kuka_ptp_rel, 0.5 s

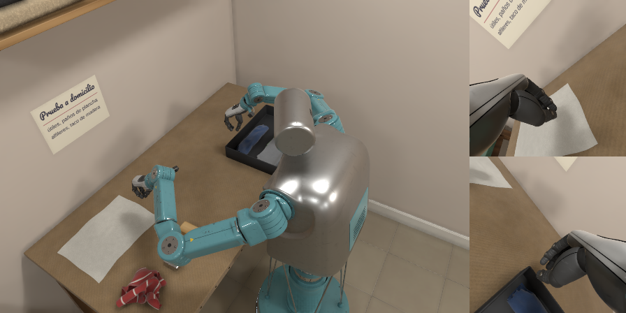R joints 72 56 -49 118 61 -83 37, 520 -242 1002, 0 0 -100, 97 26 0, 11, tips 15 34 124, 21 60 126, 4 60 125. L joints 72 42 -58 97 32 -78 57, 640 248 953, 17 3 -98, -97 -17 -18, 0, tips 15 -42 124, 21 -52 125, 4 -50 125. Torso joints 266. Base. Camera -227 805 2006, 43 -60 -68, -84 -54 -6

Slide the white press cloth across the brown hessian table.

R: PTP_REL {A1 0.03, A2 -0.06, A3 -0.03, A4 -0.04, A5 -0.03, A6 -0.04, A7 0.00}
R: GRIP(11.3)
L: PTP_REL {A1 -2.33, A2 -7.12, A3 -1.38, A4 -20.92, A5 -3.17, A6 15.14, A7 -5.59}
SET_base({forward 0.2, left 0.4, turn_left 0.00})
